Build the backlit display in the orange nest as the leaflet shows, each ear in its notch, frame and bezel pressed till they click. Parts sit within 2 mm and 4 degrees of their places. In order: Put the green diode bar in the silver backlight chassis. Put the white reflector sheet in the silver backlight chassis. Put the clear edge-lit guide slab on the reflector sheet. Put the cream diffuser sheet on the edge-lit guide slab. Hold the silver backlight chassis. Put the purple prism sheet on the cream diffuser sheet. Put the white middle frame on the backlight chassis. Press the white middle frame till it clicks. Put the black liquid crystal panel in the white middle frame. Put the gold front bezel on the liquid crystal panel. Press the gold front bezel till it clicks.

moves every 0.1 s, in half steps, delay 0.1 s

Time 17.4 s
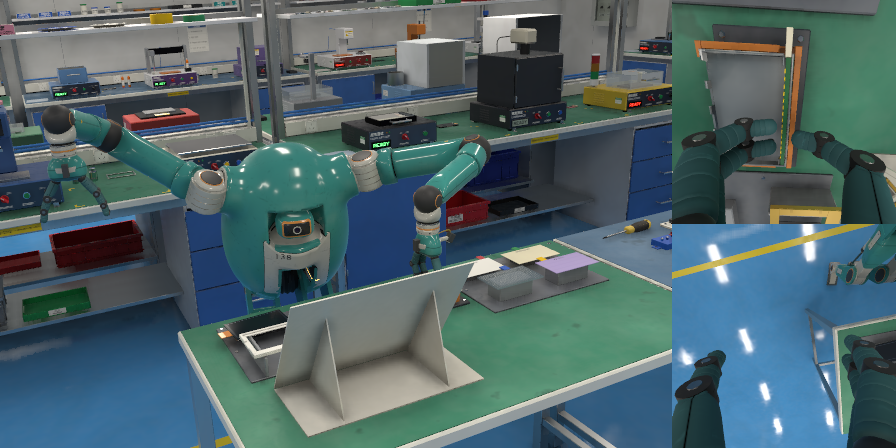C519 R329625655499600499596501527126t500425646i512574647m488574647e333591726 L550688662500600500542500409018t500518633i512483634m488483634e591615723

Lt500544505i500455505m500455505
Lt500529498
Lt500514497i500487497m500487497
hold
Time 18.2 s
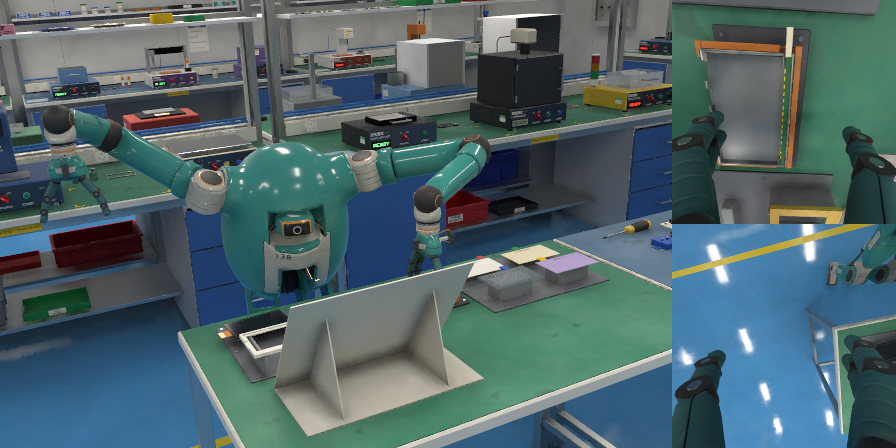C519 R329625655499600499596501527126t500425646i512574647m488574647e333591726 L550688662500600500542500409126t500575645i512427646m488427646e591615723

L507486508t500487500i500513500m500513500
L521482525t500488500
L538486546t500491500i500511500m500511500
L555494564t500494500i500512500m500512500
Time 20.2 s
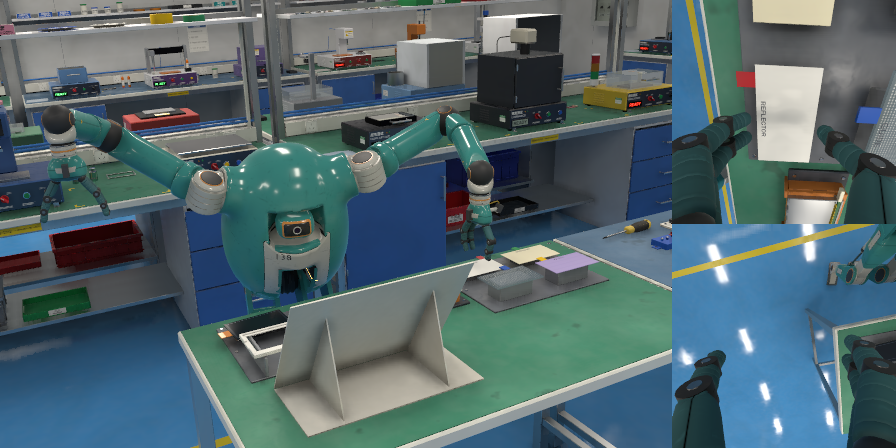C519 R329625655499600499596501527126t500425646i512574647m488574647e333591726 L593687713499600501542501409072t500546646i512456647m488456647e580604782

hold
L502516499
L503530497
L501538497
L500538500
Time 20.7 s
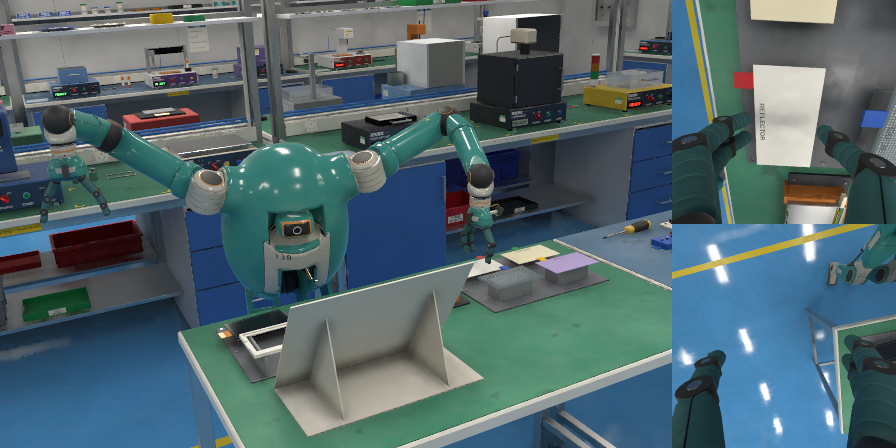C519 R329625655499600499596501527126t500425646i512574647m488574647e333591726 L593690713499600501542501409073t500546646i512456646m488456647e581604781

L500530500
L500518500
L500508500
hold
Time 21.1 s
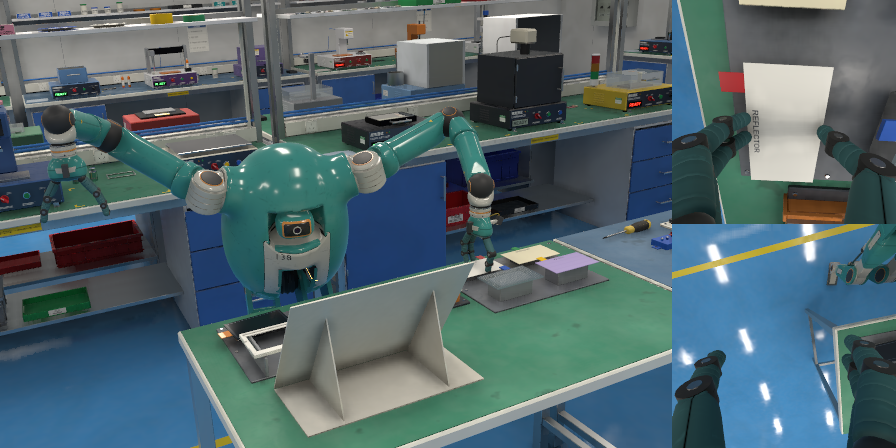C519 R329625655499600499596501527126t500425646i512574647m488574647e333591726 L593696713499600501542501409073t500546646i512456646m488456647e583604778

hold
Lt500496500i500504500m500504500
Lt500489500i500511500m500511500
Lt500496500i500503500m500503500
Lt500494500i500505500m500505500
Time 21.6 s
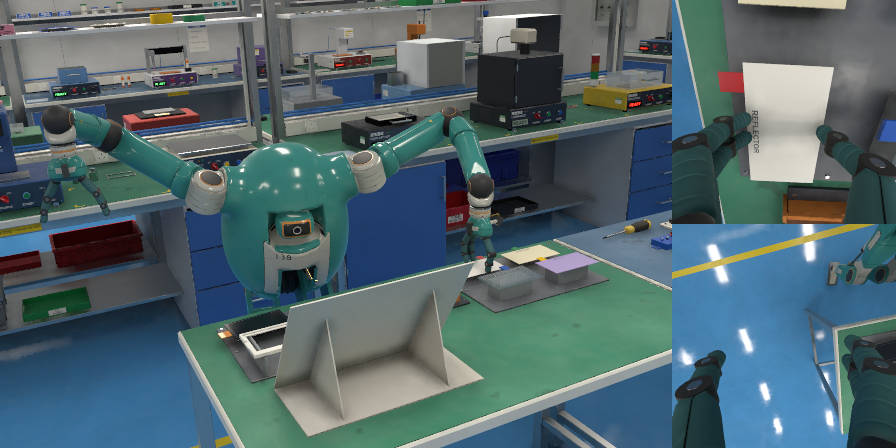C519 R329625655499600499596501527126t500425646i512574647m488574647e333591726 L593696713499600501542501409066t500542646i512459647m488459647e583604778

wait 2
L500490500
L497476497
L482460485
L463452472
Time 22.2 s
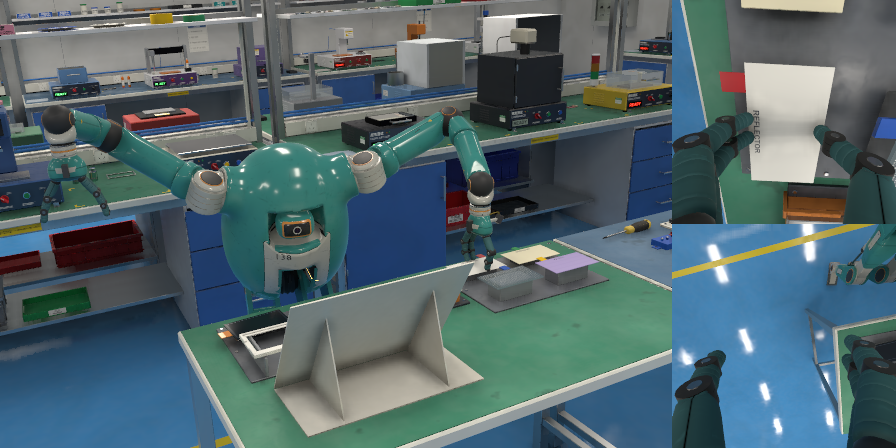C519 R329625655499600499596501527126t500425646i512574647m488574647e333591726 L593694713499600501542501409066t500542646i512459647m488459647e582604779

L444458453e515510480
L427470440
L421480433
L419488432
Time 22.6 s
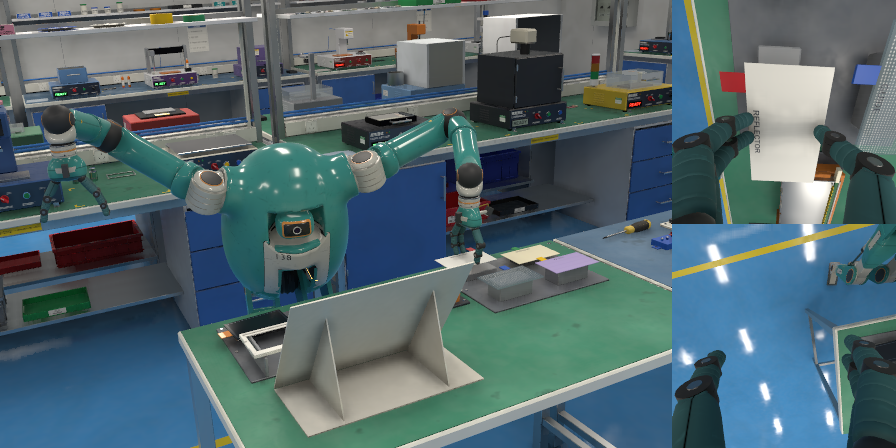C519 R329625655499600499596501527126t500425646i512574647m488574647e333591726 L582685704500600501542501409066t500542646i512459647m488459647e585605775

L417494433
L417498433
L419502434
L419506434
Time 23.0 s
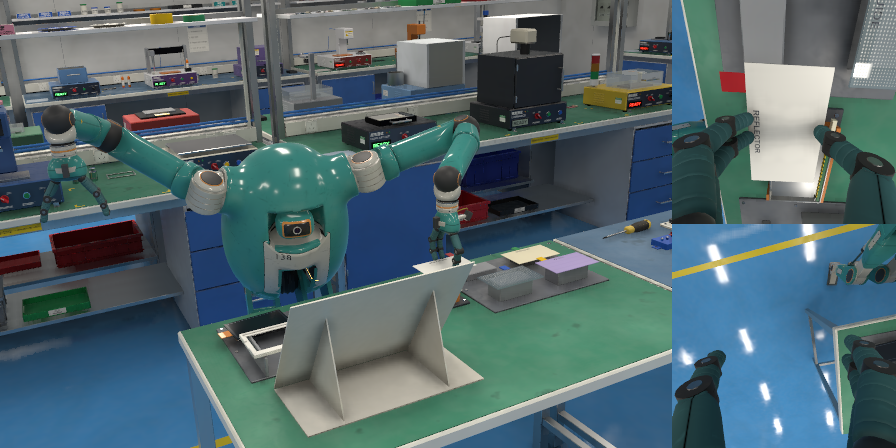C519 R329625655499600499596501527126t500425646i512574647m488574647e333591726 L562683688500600501542501409066t500542646i512459647m488459647e592609751

L426516440
L437524449e496514406
L460528469e494508439
L484526484e500510475
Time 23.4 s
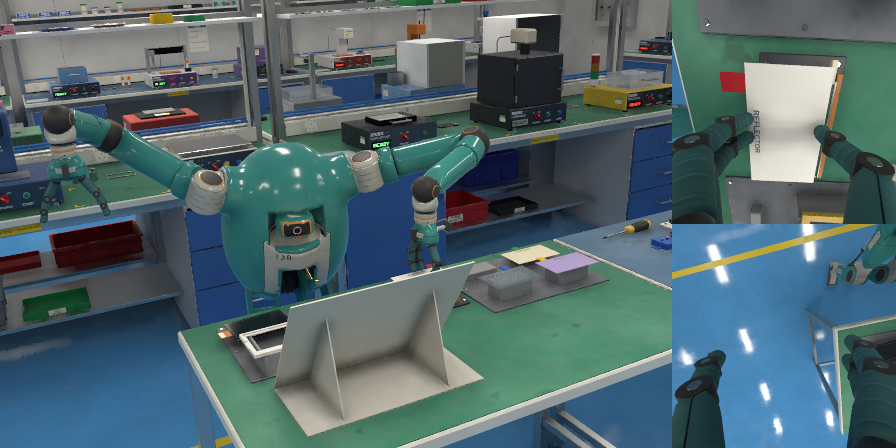C519 R329625655499600499596501527126t500425646i512574647m488574647e333591726 L549687677500600502542502409066t500542646i512459647m488459647e593613734

L497518497e503508495
hold
hold
hold
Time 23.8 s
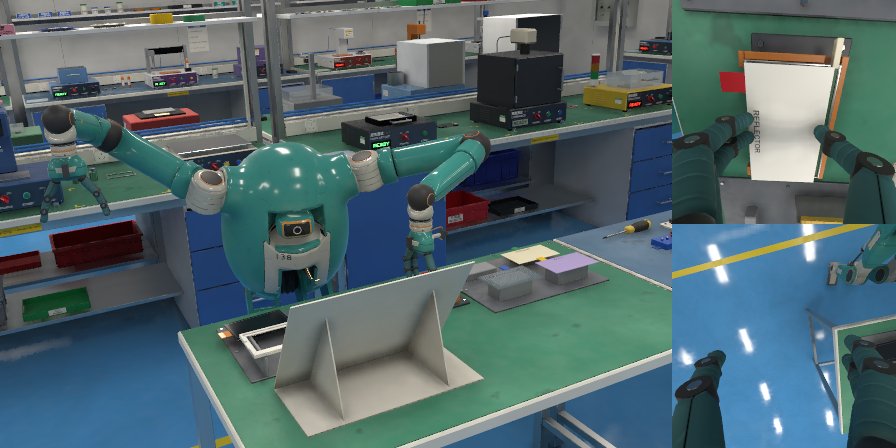C519 R329625655499600499596501527126t500425646i512574647m488574647e333591726 L547690675499600501542501409066t500542646i512459647m488459647e593614730

hold
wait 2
L498506501
L498510501
L499512503498500501500
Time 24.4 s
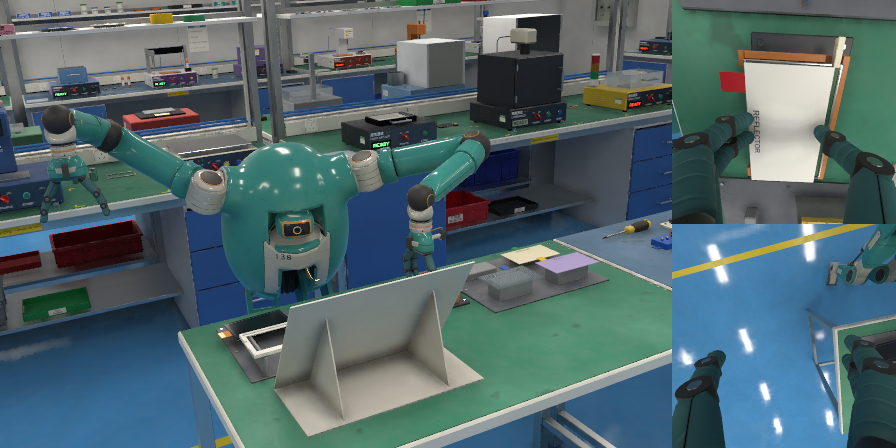C519 R329625655499600499596501527126t500425646i512574647m488574647e333591726 L547691675499600501542501409066t500542646i512459647m488459647e593614730

L501510502
L500508500
hold
L501502502
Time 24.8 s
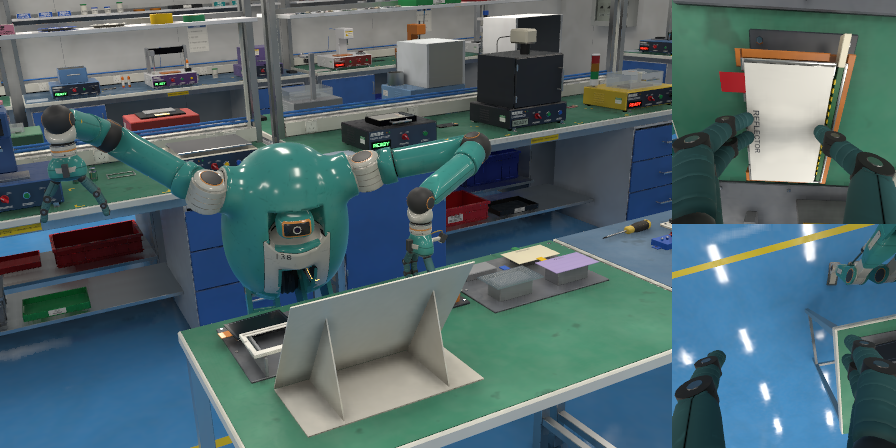C519 R329625655499600499596501527126t500425646i512574647m488574647e333591726 L547693675499600500542501409066t500542646i512459647m488459647e593615730

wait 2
L501500502
Lt500496500i500503500m500502500
Lt500500499i500499500m500499500
Lt500503500i500498500m500497500
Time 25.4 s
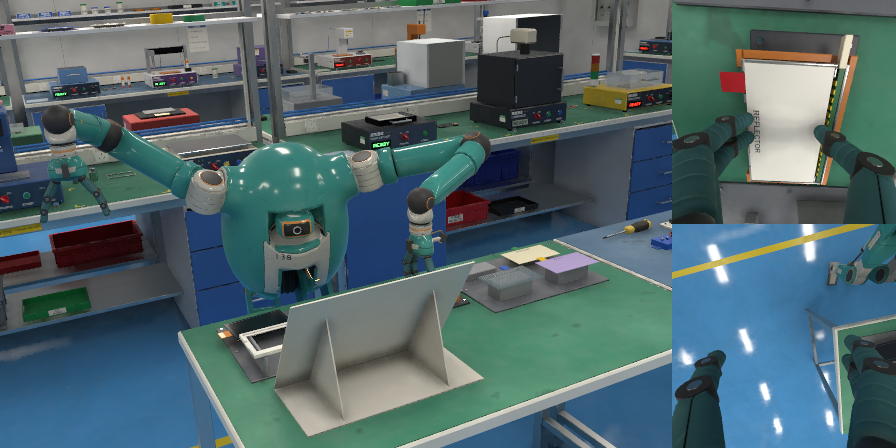C519 R329625655499600499596501527126t500425646i512574647m488574647e333591726 L547693675499600500542501409066t500542646i512459647m488459647e593615731

Li500497500
Lt500503500
Lt500501500
L500496500
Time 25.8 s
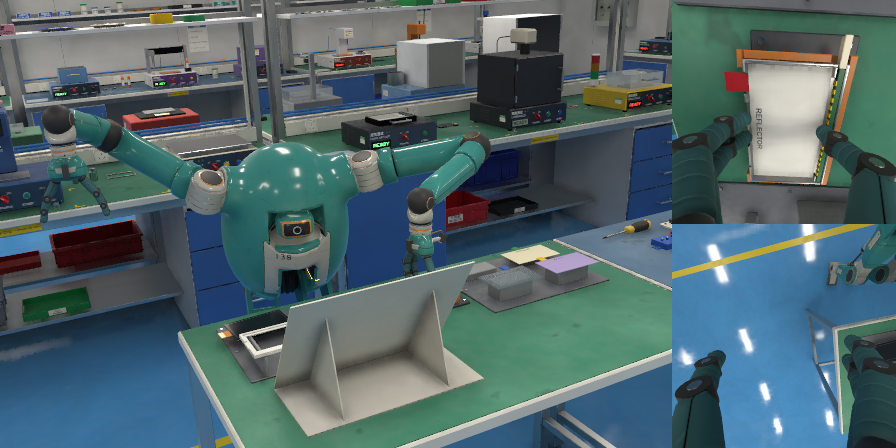C519 R329625655499600499596501527126t500425646i512574647m488574647e333591726 L547693675499600500542501409071t500545646i512456647m488456647e593615731

L500494500
L500490500
L500486500
hold
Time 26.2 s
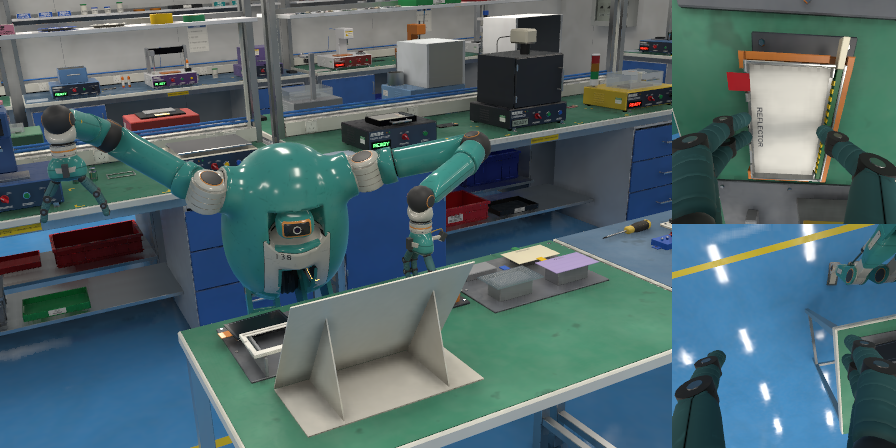C519 R329625655499600499596501527126t500425646i512574647m488574647e333591726 L547691675499600500542501409072t500545646i512456647m488456647e593614731

hold
hold
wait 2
L504484499t500501500
L513468500
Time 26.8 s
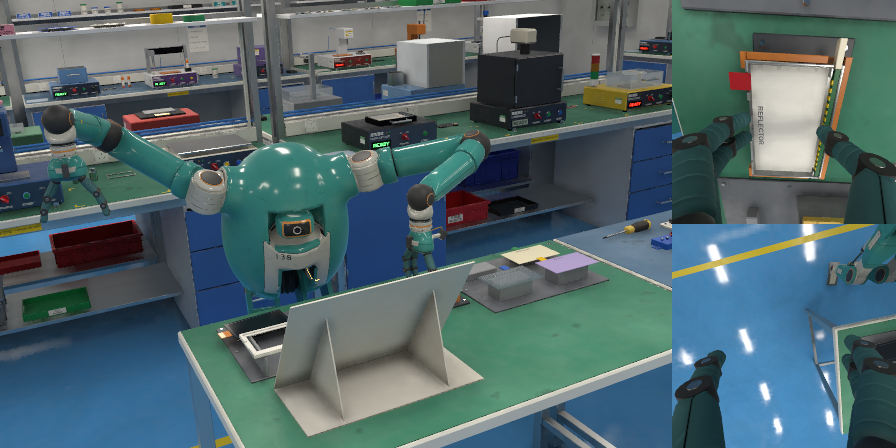C519 R329625655499600499596501527126t500425646i512574647m488574647e333591726 L547689675499600500542501409072t500545646i512456647m488456647e593614732

L540458501
L572458501
L594466503
L604478503
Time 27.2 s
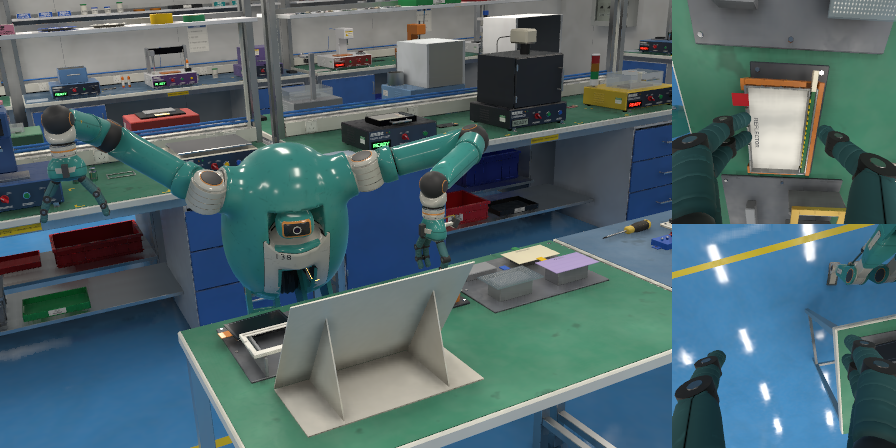C519 R329625655499600499596501527126t500425646i512574647m488574647e333591726 L560681676499600500542501409073t500546646i512456647m488456647e593611742

L608486502
L610490502501500497500
L610496502
L608498502
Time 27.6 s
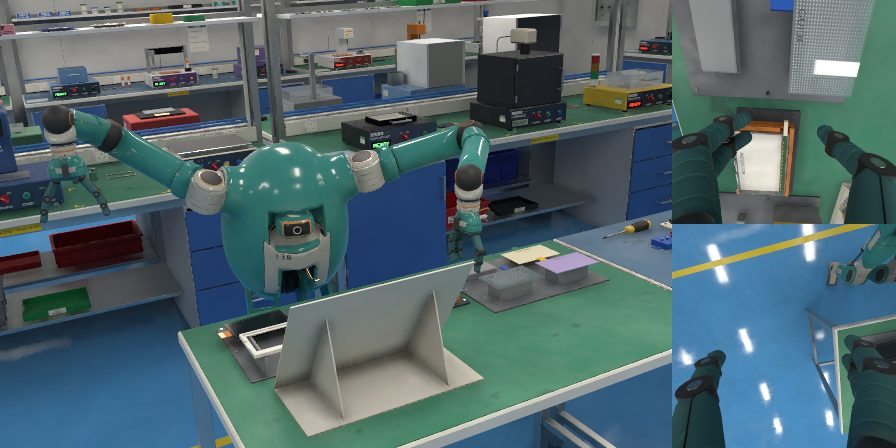C519 R329625655499600499596501527126t500425646i512574647m488574647e333591726 L581679676499600501542501409073t500546646i512456647m488456647e593610748

L604500502
L595502502
L570508502
L544514500
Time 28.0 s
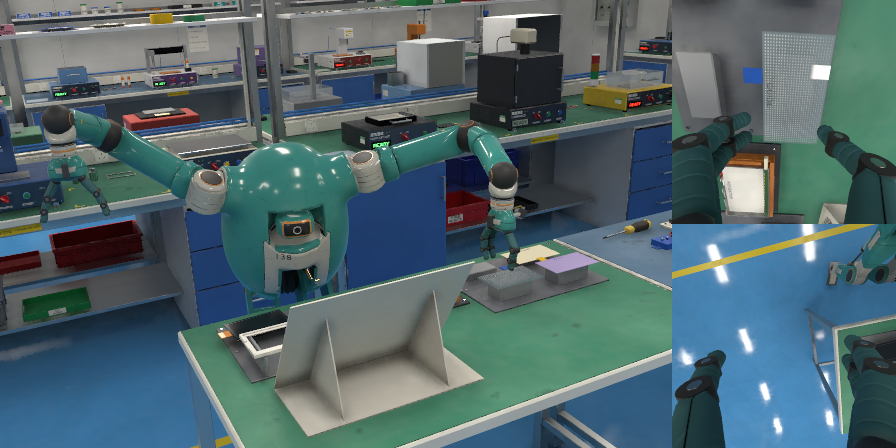C519 R329625655499600499596501527126t500425646i512574647m488574647e333591726 L604679677499600501542501409073t500546646i512456647m488456647e593610749

L521510499
hold
hold
hold
hold
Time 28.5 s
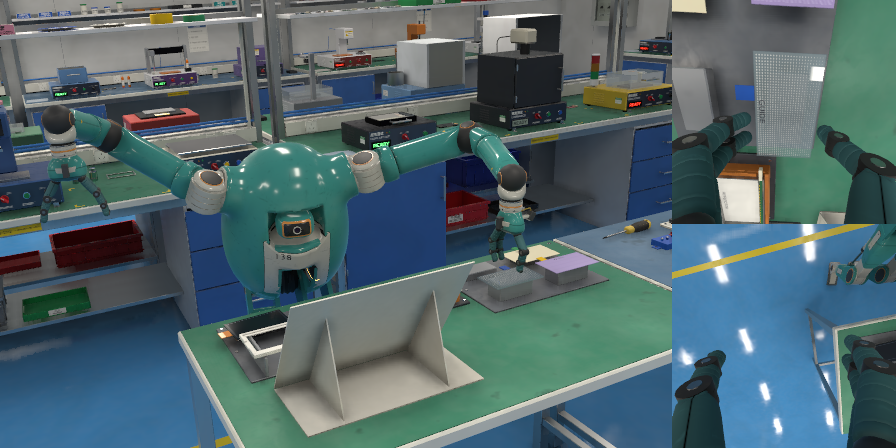C519 R329625655499600499596501527126t500425646i512574647m488574647e333591726 L606680677500600501542501409073t500546646i512456647m488456647e593611749

L499512498
L499526496
L499534498
L500534500
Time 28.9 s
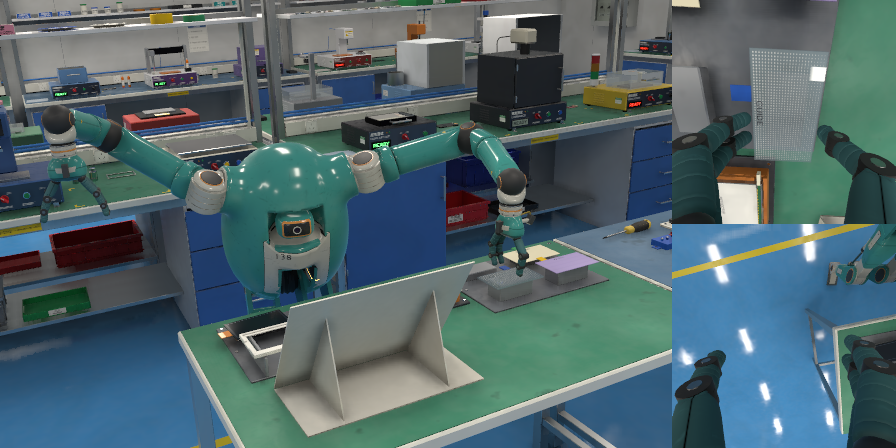C519 R329625655499600499596501527126t500425646i512574647m488574647e333591726 L606684676500600501542501409073t500546646i512456647m488456647e593611748

L500526500
L500516500
L500506500
L500504500
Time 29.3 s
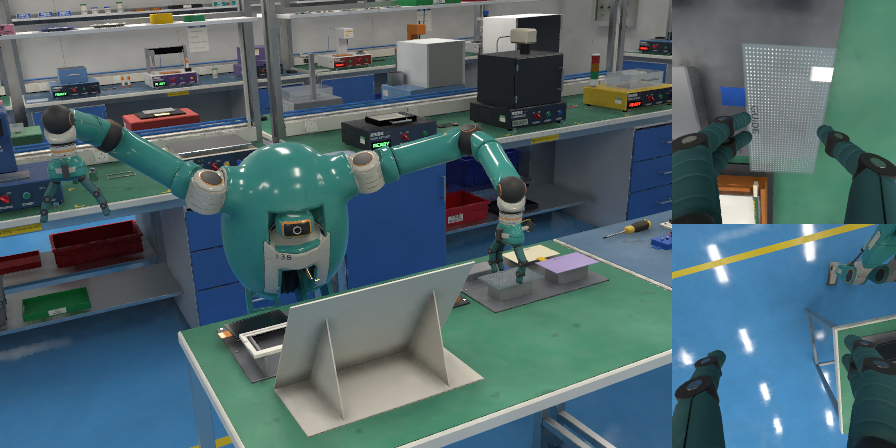C519 R329625655499600499596501527126t500425646i512574647m488574647e333591726 L606688676500600501542501409073t500546646i512456647m488456647e593612747

Lt500496500i500504500m500504500
Lt500488500i500511500m500511500
Lt500497500i500503500m500503500
Lt500494500i500505500m500505500
Lt500495499
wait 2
L497492499
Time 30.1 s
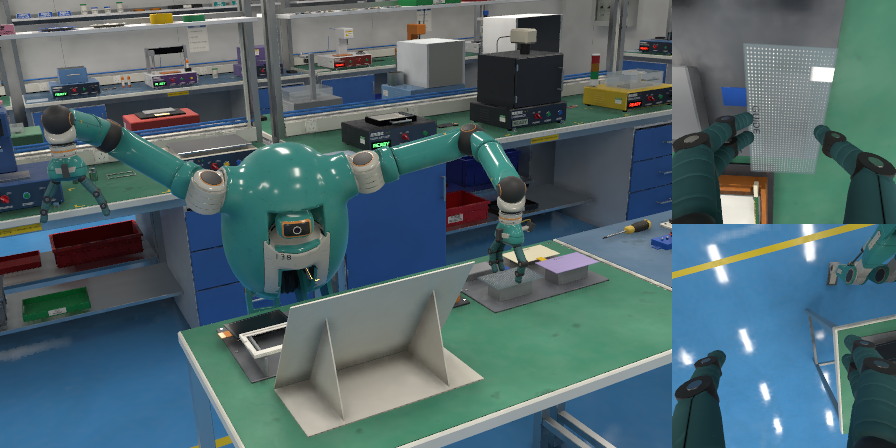C519 R329625655499600499596501527126t500425646i512574647m488574647e333591726 L606688676500600501542501409066t500542645i512459647m488459647e593612747

L491480499
L466478499
R498500501 L438484497
L415492497
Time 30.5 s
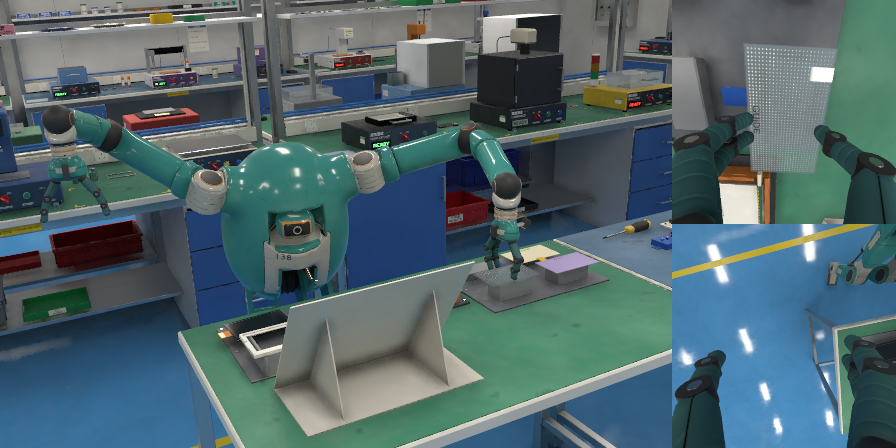C519 R329625655499600499596501527126t500425646i512574647m488574647e333591726 L601685676500600501542501409066t500542645i512459647m488459647e593612748

L401496495
L397500494
L397500494e499496477
L396500497
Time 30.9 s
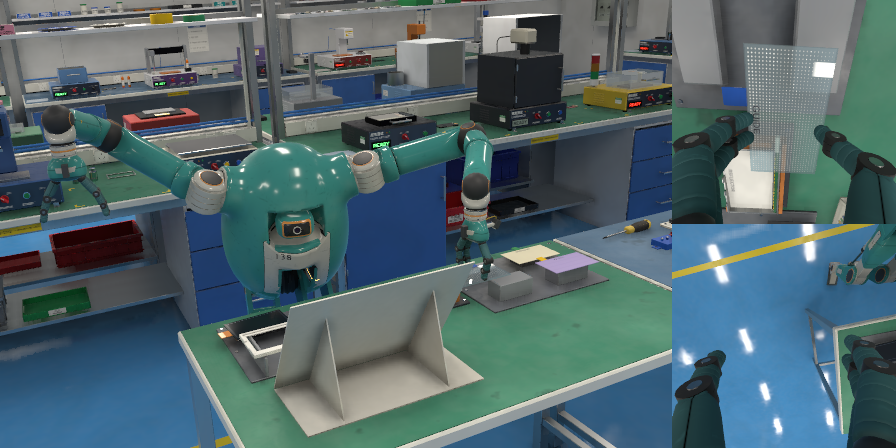C519 R329625655499600499596501527126t500425646i512574647m488574647e333591726 L580685675500600501542501409066t500542645i512459647m488459647e593611747

L395498495501500502500
L398502496
L399502495
L406506495
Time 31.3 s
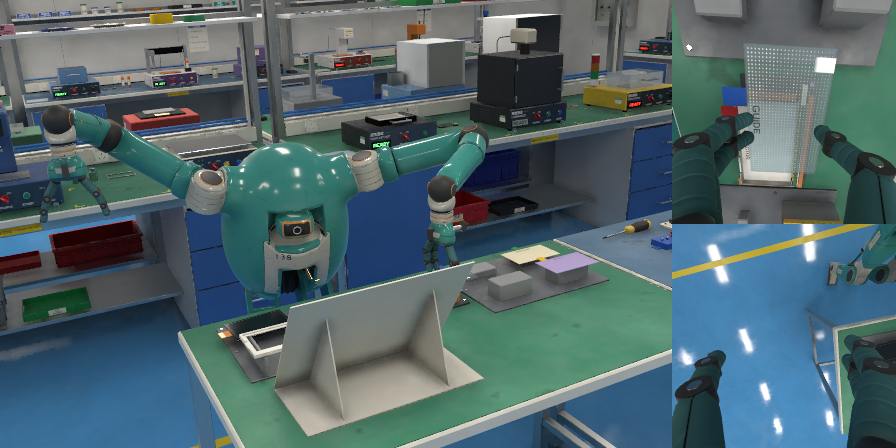C519 R329625655499600499596501527126t500425646i512574647m488574647e333591726 L558685674500600501542501409066t500542645i512459647m488459647e593611739

L418514495
L448520496
L475522500
L492514501
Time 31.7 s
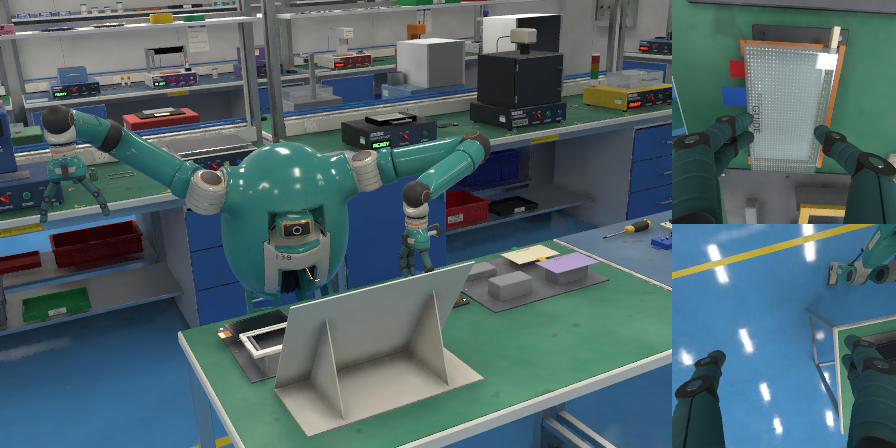C519 R329625655499600499596501527126t500425646i512574647m488574647e333591726 L543689673500600501543501410066t500542645i512459647m488459647e592615727

hold
L500500500
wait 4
L500506500
L500510500
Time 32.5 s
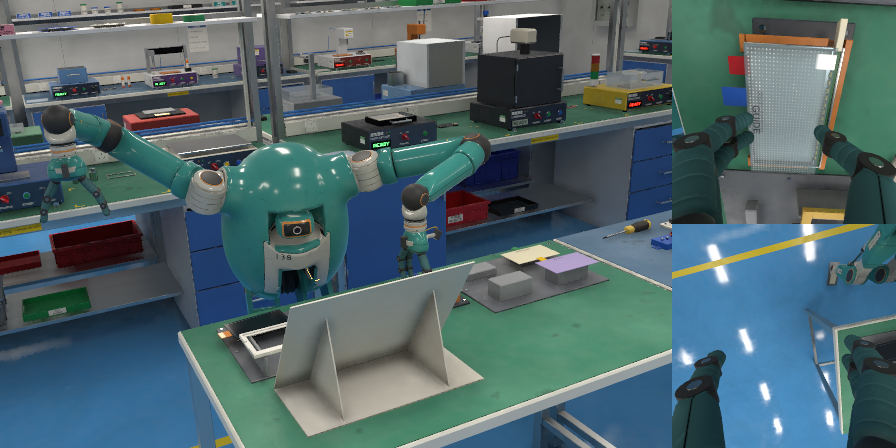C519 R329625655499600499596501527126t500425646i512574647m488574647e333591726 L543689673499600501542501409066t500542645i512459647m488459647e592615727

L500512500
L500510500
L500508500
hold
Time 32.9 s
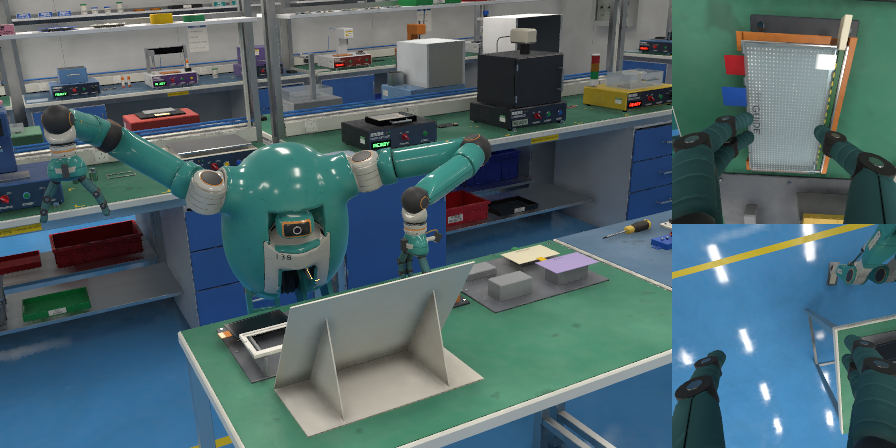C519 R329625655499600499596501527126t500425646i512574647m488574647e333591726 L543692673499600501542501409066t500542645i512459647m488459647e592616726

L501502502
L501500504
L501500504
L501502502
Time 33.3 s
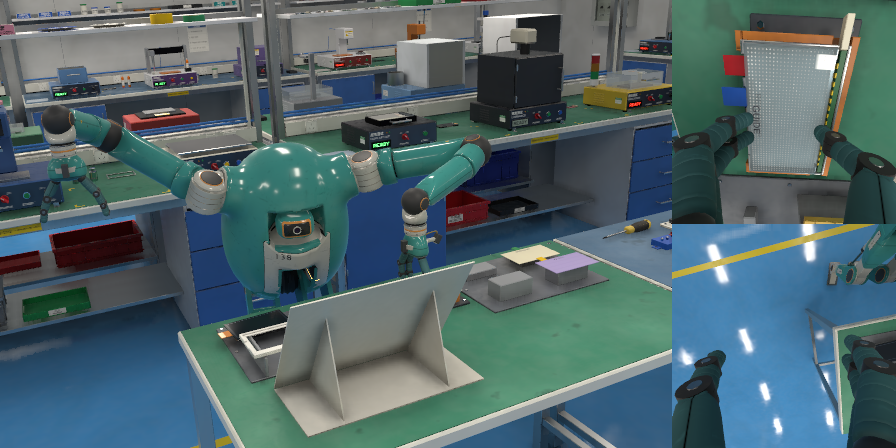C519 R329625655499600499596501527126t500425646i512574647m488574647e333591726 L543692673499600501542501409066t500542645i512459647m488459647e592616726

Lt500497500i500503500m500503500
Lt500501500i500499500m500499500
Lt500503500i500498500m500498500
Li500497500m500497500
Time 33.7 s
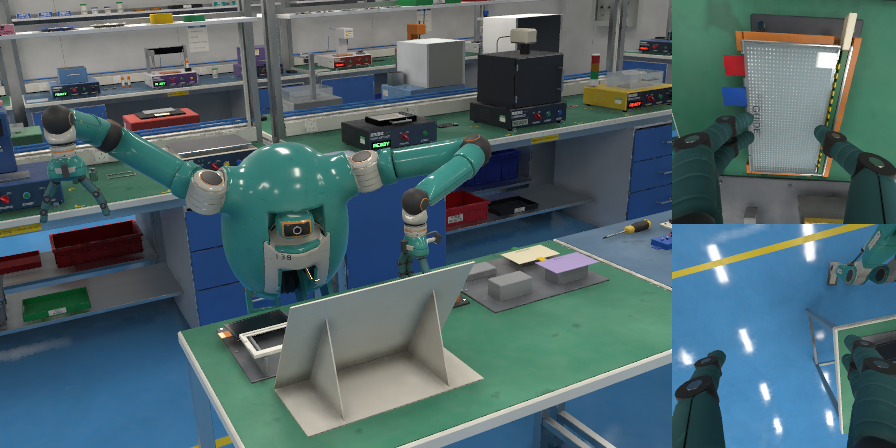C519 R329625655499600499596501527126t500425646i512574647m488574647e333591726 L543693674499600501542501409066t500542645i512459647m488459647e592616726

hold
hold
L500496500
L500494500
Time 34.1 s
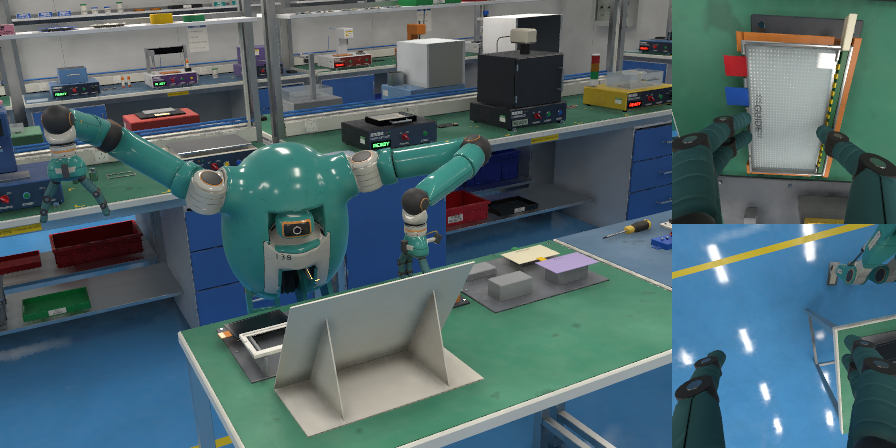C519 R329625655499600499596501527126t500425646i512574647m488574647e333591726 L543692674499600501542501409071t500545645i512456647m488456647e592616726

L498490501
L498486501
hold
hold
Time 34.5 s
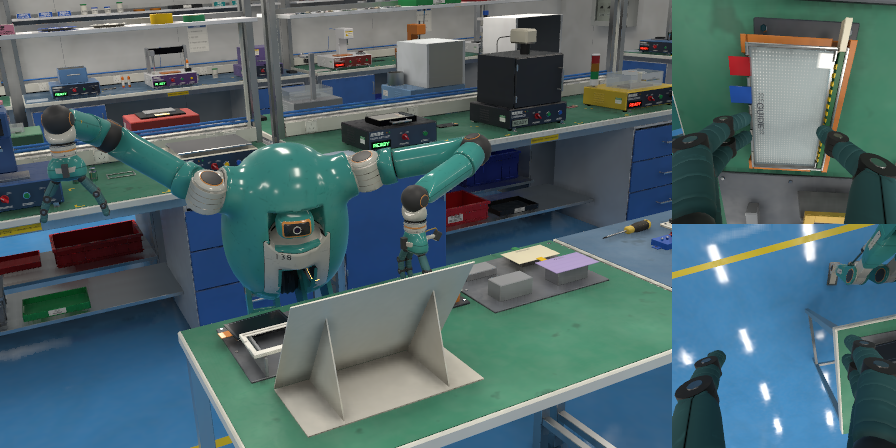C519 R329625655499600499596501527126t500425646i512574647m488574647e333591726 L543690674499600501542501409072t500545645i512456647m488456647e592615727

hold
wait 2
L505486503
L516476510
L542474526
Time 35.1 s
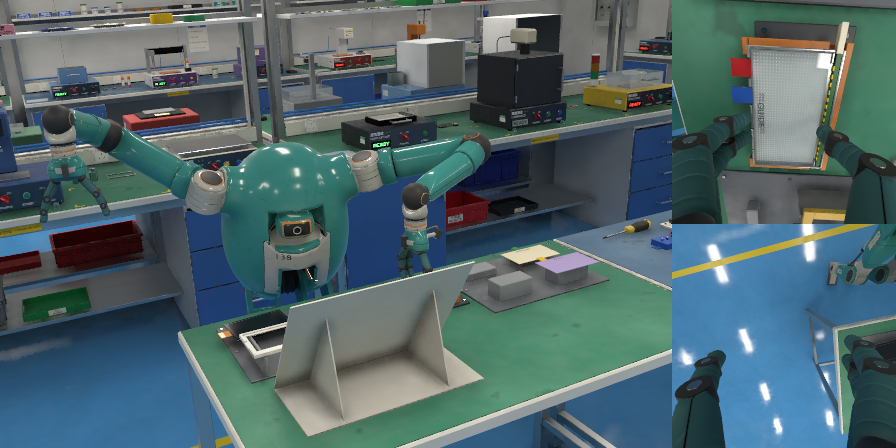C519 R329625655499600499596501527126t500425646i512574647m488574647e333591726 L544688674499600501542501409072t500545645i512456647m488456647e592615728

L566480541
L583488553
L588496557
L590498557
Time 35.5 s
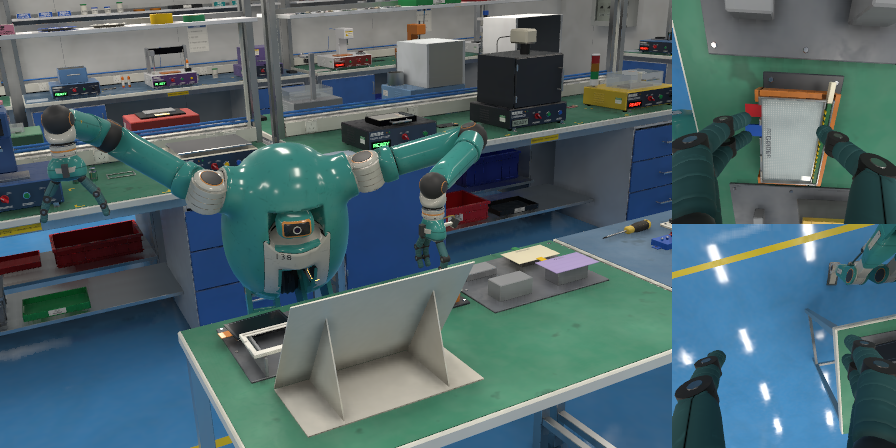C519 R329625655499600499596501527126t500425646i512574647m488574647e333591726 L561685685499600501542501409072t500545645i512456647m488456647e593610750

L590500557
L590500557e479488583
L590500557
L590500557
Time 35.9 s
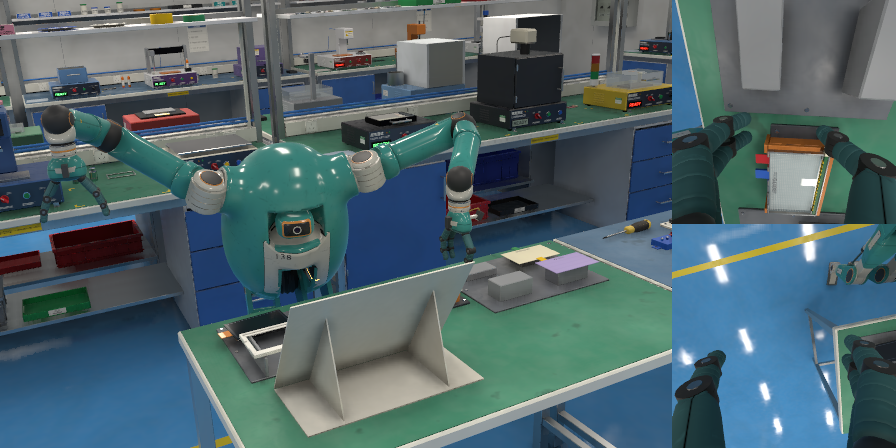C519 R329625655499600499596501527126t500425646i512574647m488574647e332591726 L580685697499600501542501409072t500545645i512456647m488456647e588606768

L591500558
L590498557
L590500557e481498538
L591500558e485502530
